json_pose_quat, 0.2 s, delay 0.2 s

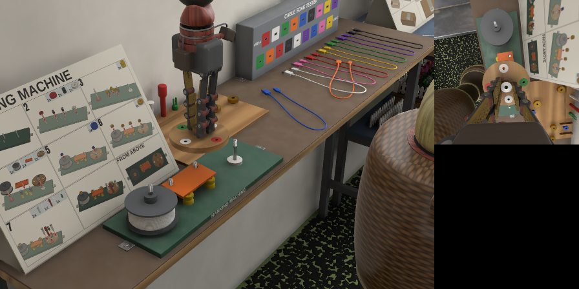R 476 235 161, -1 1 -100, 99 -16 -1, 23. Base. Camera -178 1136 761, 48 -71 -51, -83 -56 0
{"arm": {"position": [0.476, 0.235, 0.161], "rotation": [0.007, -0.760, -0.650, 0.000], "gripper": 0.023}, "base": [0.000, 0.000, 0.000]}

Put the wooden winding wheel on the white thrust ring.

{"arm": {"position": [0.474, 0.187, 0.148], "rotation": [0.003, -0.758, -0.652, 0.001], "gripper": 0.000}}
